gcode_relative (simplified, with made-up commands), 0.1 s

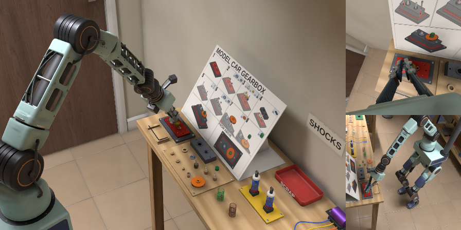R 669 146 49, 54 13 -83, 22 -97 0, 9. Base. Camera -190 -873 1104, 50 60 -62, 76 -65 -1

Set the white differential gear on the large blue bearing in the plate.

G91 G1 X-0.7 Y0.5 Z0.3 A0.0 B0.0 C0.0 S31.8
